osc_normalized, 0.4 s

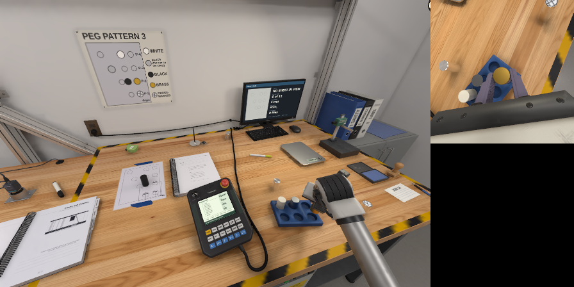R 519 -506 990, 33 -47 -82, -83 -55 -2, 31. Base. Head -18 32. Camera 255 -28 1490, 81 -26 -53, -31 -95 0

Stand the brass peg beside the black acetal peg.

[0.230, 0.316, 0.370, -0.003, 0.007, 0.270, 1.00, 0.000, 0.000, 0.000, 0.000, 0.000]
